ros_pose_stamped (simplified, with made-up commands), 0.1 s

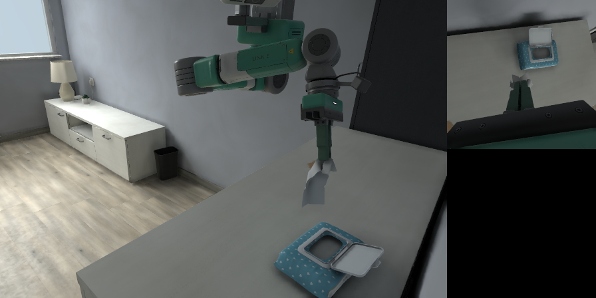R 403 341 1012, 33 28 -90, 94 -15 30, 2. Base. Camera 999 475 1260, -77 -50 -39, -56 83 3
pose: {position: {x: 0.4029, y: 0.3405, z: 1.0121}, orientation: {x: 0.727, y: 0.651, z: 0.220, w: 0.007}}
gripper: {position: 0.0021}
base: {forward: 0.0000, left: 0.0000, turn_left: 0.000}

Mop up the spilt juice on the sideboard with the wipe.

pose: {position: {x: 0.4031, y: 0.3398, z: 1.0120}, orientation: {x: 0.726, y: 0.651, z: 0.220, w: 0.007}}
gripper: {position: 0.0015}
base: {forward: -0.0059, left: -0.0446, turn_left: 0.100}
